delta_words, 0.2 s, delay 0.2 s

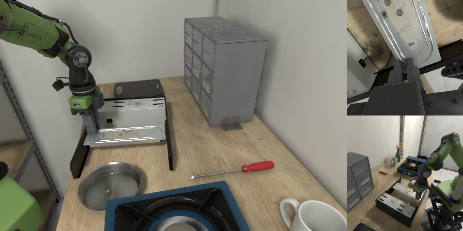R -255 403 575, 0 100 0, -15 0 -99, 13. Camera 1335, -1 54 84, 100 2 0

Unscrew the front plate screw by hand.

R near 3 cw 12
